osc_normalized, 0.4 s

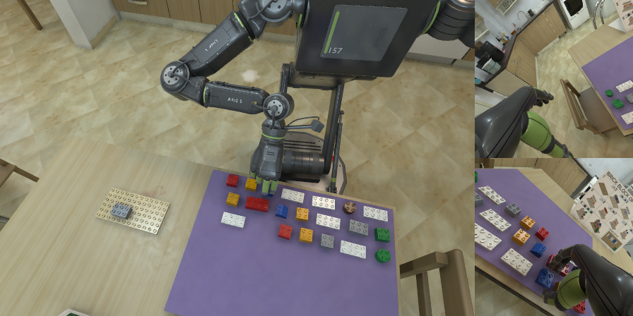R 388 -184 57, 0 -1 -100, 99 -11 0, 39, tips 15 20 124, 24 74 125, 6 74 125, -10 40 66, -21 39 60. L 446 286 304, 0 -1 -100, -100 0 0, 96, tips 15 12 123, 21 -106 124, 4 -106 125, -13 -107 122, -28 -104 102. Base. Camera 746 -232 738, -53 -7 -85, -11 99 -1

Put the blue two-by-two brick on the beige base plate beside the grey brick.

[0.031, -0.005, -0.059, 0.000, -0.006, 0.000, 0.19, 0.000, 0.000, 0.000, 0.000, 0.000, 0.000, 0.000, 0.000, 0.000, 0.000, 0.000, 0.000, 0.000, 0.000, 0.000, 0.000, 0.000, 0.000, 0.000, 0.000, 0.000, -1.00, 0.000, 0.000, 0.000, 0.000, 0.000, 0.000, 0.000, 0.000, 0.000, 0.000, 0.000, 0.000, 0.000, 0.000, 0.000, 0.000, 0.000, 0.000]
